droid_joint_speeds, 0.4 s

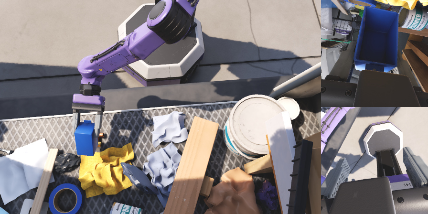R joints 144 1 72 65 101 126 -163, 421 51 639, 0 0 -100, 0 -100 0, 94. L joints 87 18 45 73 -5 91 106, 692 260 214, 79 56 -26, -58 82 0, 60. Torso joints 662. Camera 702 577 1130, -24 -20 -95, -64 76 1

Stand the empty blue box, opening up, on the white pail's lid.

[0.00, 0.00, 0.00, 0.01, 0.00, 0.00, 0.00, 0.00, 0.15, 0.09, 0.01, 0.18, 0.09, -0.01, -0.14, 0.41, 0.000]
